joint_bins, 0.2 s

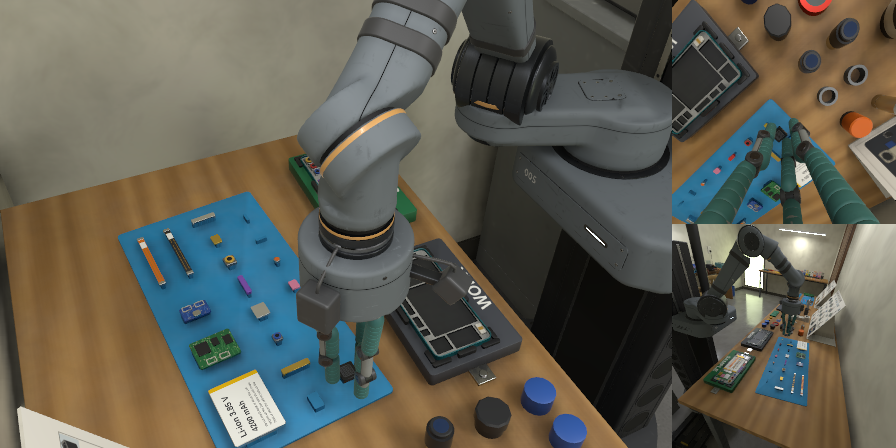R joints 23 -58 27 101 -16 60 14, 507 145 55, 0 1 -100, -6 100 1, 24. Torso joints 628. Base. Camera 698 519 648, -31 -67 -67, -91 42 0

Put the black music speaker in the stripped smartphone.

131 107 107 160 131 115 158 43 128 128 128 128
